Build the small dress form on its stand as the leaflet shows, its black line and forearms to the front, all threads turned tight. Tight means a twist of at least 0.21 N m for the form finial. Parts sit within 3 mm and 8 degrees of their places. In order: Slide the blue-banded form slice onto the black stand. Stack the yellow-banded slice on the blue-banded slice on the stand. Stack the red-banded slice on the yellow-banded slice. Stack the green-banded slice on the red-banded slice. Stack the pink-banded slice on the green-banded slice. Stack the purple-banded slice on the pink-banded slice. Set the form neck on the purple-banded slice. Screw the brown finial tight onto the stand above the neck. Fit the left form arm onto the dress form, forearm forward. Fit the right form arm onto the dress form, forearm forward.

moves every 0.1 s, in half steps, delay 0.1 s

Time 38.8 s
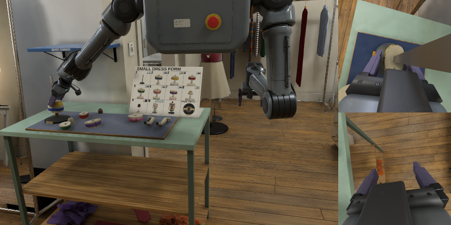C517 R599601604509587549598500482094e591567488 L338601645443579521526493596072e406539554

hold
L509488497
L520476495500502500500
L538462491499508499500
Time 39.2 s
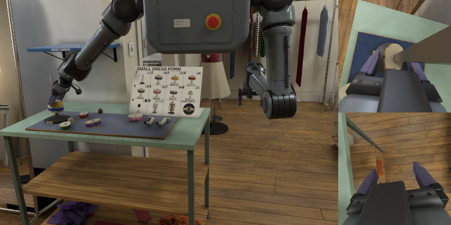C517 R599601605509587549598500482094e591567488 L340599645443579522527493596073e406539553

L554454490499516499500
L558464494499532501500
L559484498499546501497
L555504505497554500500e495504457
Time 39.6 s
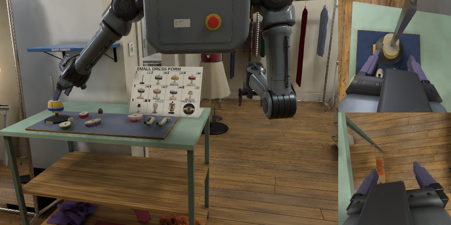C517 R599601605509587549598500482094e591567488 L351591643448579531544494590073e407543544

L549520511497560500500
L544526511499562501500
L541530508499562501500
L539534507499562501500
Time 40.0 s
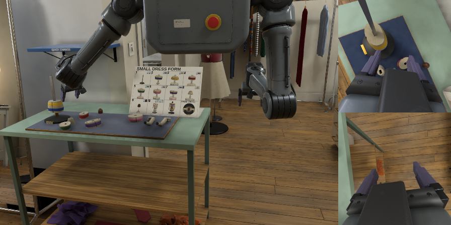C517 R599601605509587549598500482094e591567489 L362595645465580549579496562070e405543535

L537536506499562501500
L532538505499560501500
L530540505500560503500
L525540503500556503500
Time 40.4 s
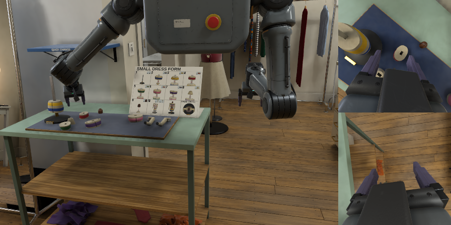C517 R599601604509587549598500482094e591567489 L371605646493580560599499513070e401538535

L518536502499548501500
L511526500500534500500
L507514499500522500500
L504508499500510500500
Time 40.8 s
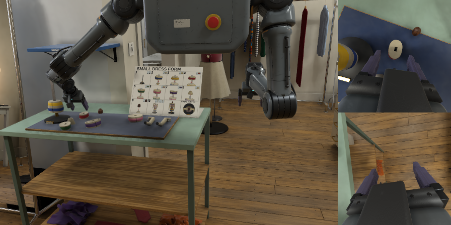C517 R599601605509587549598500482094e591567488 L374611646508580560599500487070e399535540

hold
hold
hold
L501506504
L501514510
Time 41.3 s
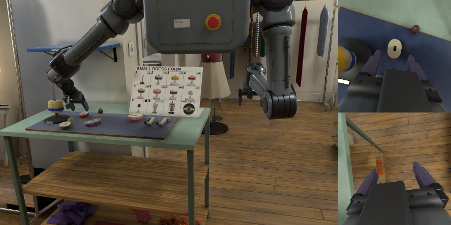C517 R599601604509587549598500482094e591567488 L374611646509580559599500484070e399535541

L502526520
L504534527
L504538530
L504538527500500500460
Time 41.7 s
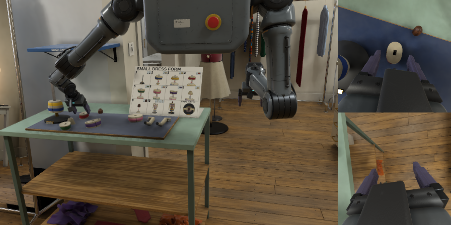C517 R599601604509587549598500482094e591567488 L375618651510580559599500484070e401536547

L502528520500500500460
L501516513500500500460
L500508506
hold
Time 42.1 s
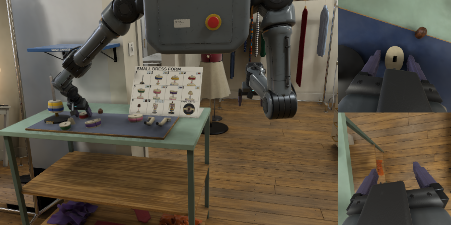C517 R599601605510587549598500482094e591567488 L375623655510580560599500484069e405536557

L500500500499500501460
L500500500499500501460
L500498500500500500490
L499498499500500500490
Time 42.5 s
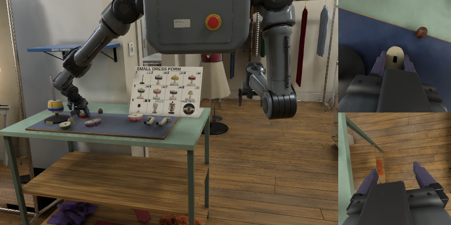C517 R599601604509587549598500482094e591567488 L375623655509580559599500484043e405536557

L499500499500500500490
hold
hold
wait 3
L497470500500494500500
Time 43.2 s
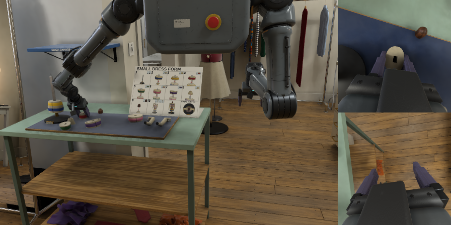C517 R599601604509587549598500482094e591567489 L375623655510580559599500484043e405536557

L494434500500488500500
L487394498500478500500
L484366498500468500500
L476354498500458500500
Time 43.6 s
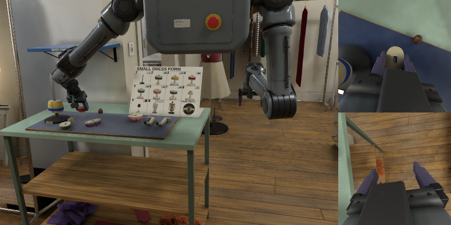C517 R599601604509587549598500482094e591567489 L374610655503580560600500494043e401535547

L468356495500446500500
L459364492500440500500
L452378490500438500500
L448396489500436500500
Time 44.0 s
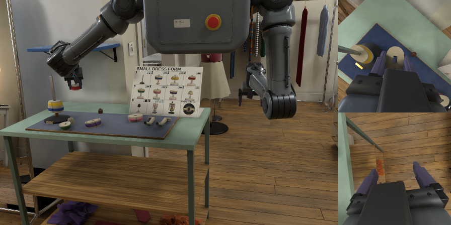C517 R599601604509587549598500482094e591567488 L366575653477580555593500538043e396530542

L442410486500436500500
L438426482500438500500
L434442480499438501500
L433458479499438501500
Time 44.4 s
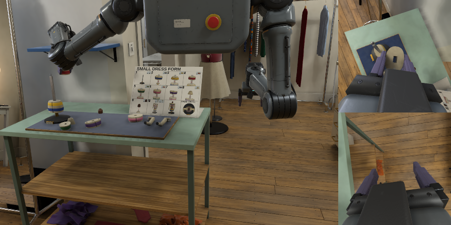C517 R599601604509587549598500482094e591567488 L355558650457580542569500572043e396526550

L434472480499442499500
L445486483499454499500e512486544
L463494488499470501500e511498526
L485502493499484501500
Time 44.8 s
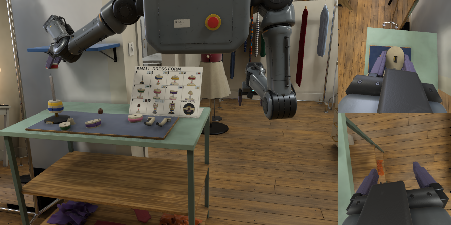C517 R599601605509587549598500482094e591567488 L340550646443580519531500595043e398521563

L494504497
hold
hold
hold
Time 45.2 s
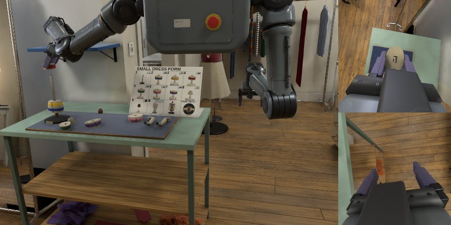C517 R599601604509587549598500482094e591567488 L338550645442580516527501596043e398521563

L503510500
L503520500
L501528499
L500532500
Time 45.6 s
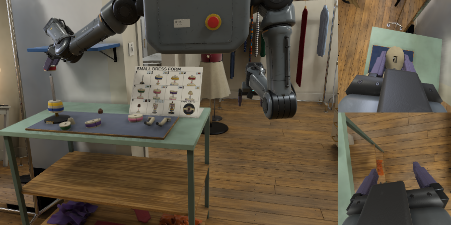C517 R599601604509587549598500482094e591567488 L339554645442580516527501596043e398522563

L500532500
L500532500
L500538500
L500550500
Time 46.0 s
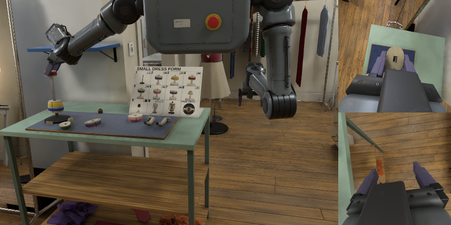C517 R599601605509587549598500482094e591567488 L338562645442580516527501596043e397523559

L503568500
L501580499
L501588499
L503590500
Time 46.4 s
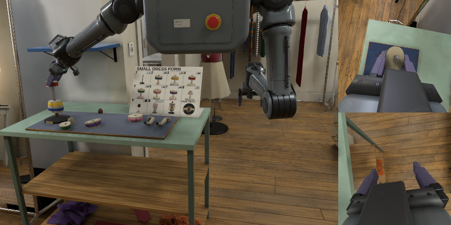C517 R599601604509587549598500482094e591567488 L338577645442580515527501596043e397525557

L503582500
L501568499500500500518
L501544499
L503524500
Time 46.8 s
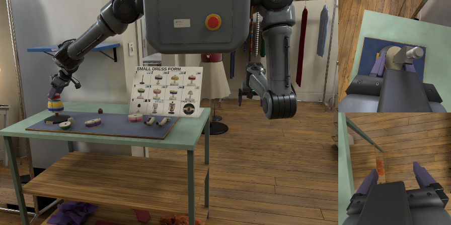C517 R599601605509587549598500482094e591567488 L338593645442580515527501596043e399528557

L503510500
hold
hold
L509488497
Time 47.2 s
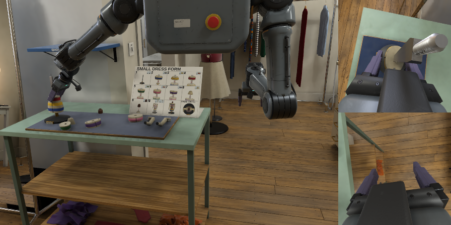C517 R599601604509587549598500482094e591567488 L339595645442580515527501596061e400529557

L523472492499502499500e491496481
L540456478499512499500
L550446463500522500500
L545466449500532500500e485508406
